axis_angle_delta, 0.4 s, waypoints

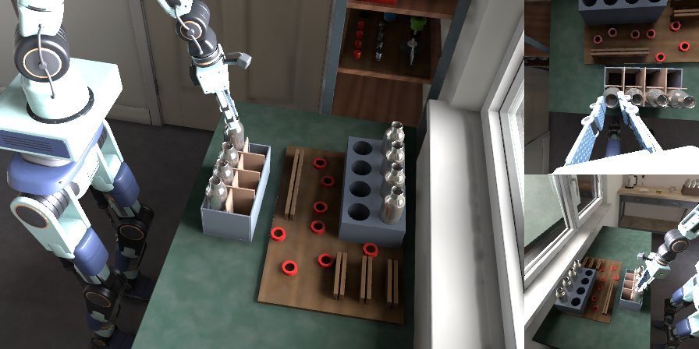R 398 127 222, 24 8 -97, 30 -95 0, 28. Base. Camera 669 -811 1101, -13 65 -75, 98 21 1

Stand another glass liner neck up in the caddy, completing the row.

position: -0.1 0.0 -3.4; rotation: 0.75 -0.66 -0.01 0.1; gripper: 2.0
base: 0.0 0.0 0.0
